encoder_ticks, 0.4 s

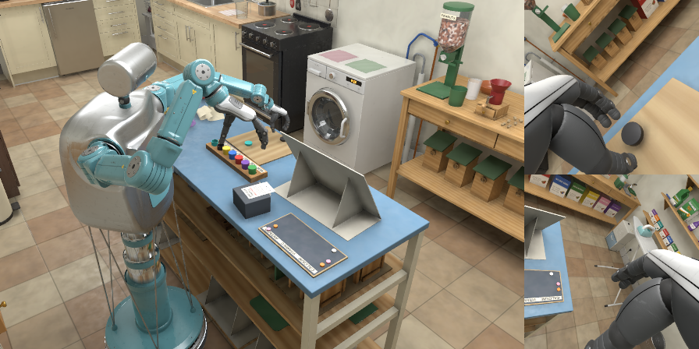R joints 114 38 -55 90 75 -113 44, 489 -230 488, 0 0 -100, 100 0 0, 96, tips 15 -12 123, 21 106 124, 4 106 125. L joints 90 76 -106 68 72 -40 43, 497 644 82, 0 -1 -100, -80 -60 1, 46, tips 15 -16 124, 24 -77 125, 6 -77 125. Torso joints 371. Base. Camera 703 -1304 1090, -12 83 -55, 99 15 0
3344,2481,1420,3070,2900,765,2554,96,15,-12,123,21,106,124,4,106,125,3077,2914,843,2824,2865,1588,2539,46,15,-16,124,24,-77,125,6,-77,125,371,0,0,2048

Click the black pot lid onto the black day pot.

3343,2481,1420,3070,2900,765,2554,96,15,-12,123,21,106,124,4,106,125,3005,2818,842,2660,2927,1647,2509,47,15,-16,124,24,-77,125,6,-78,125,370,0,0,2048
